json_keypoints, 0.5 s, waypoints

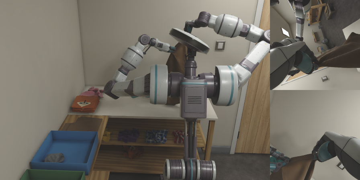R 685 -40 1413, 40 17 -90, 88 20 43, 0, tips 21 49 154, 29 68 155, 5 63 154. L 660 68 1300, 70 -63 -34, 67 74 0, 0, tips 21 -48 153, 30 -68 156, 6 -63 153. Base. Camera -1295 239 1815, 91 6 -41, 6 -100 0
{"right": {"points": [637.2, -60.9, 1521.0, 676.0, -42.2, 1408.6, 693.6, -38.1, 1417.1], "thumb": [21.4, 49.2, 154.3], "index": [29.0, 68.2, 155.4], "middle": [5.3, 62.5, 154.4]}, "left": {"points": [576.3, 143.7, 1340.9, 666.7, 75.5, 1300.1, 653.3, 60.7, 1300.0], "thumb": [21.3, -48.1, 152.7], "index": [30.4, -68.0, 156.2], "middle": [5.9, -62.8, 152.5]}, "base": [0.0, 0.0, 0.000]}

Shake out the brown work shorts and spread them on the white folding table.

{"right": {"points": [636.6, -62.9, 1523.5, 675.2, -43.6, 1411.1, 693.0, -39.5, 1419.8], "thumb": [25.3, 86.2, 137.7], "index": [28.8, 44.2, 144.6], "middle": [6.7, 51.2, 148.1]}, "left": {"points": [578.3, 141.6, 1347.4, 682.3, 89.0, 1305.3, 641.0, 43.4, 1305.1], "thumb": [21.4, -27.5, 153.0], "index": [29.6, -88.7, 154.1], "middle": [5.9, -88.8, 154.3]}}
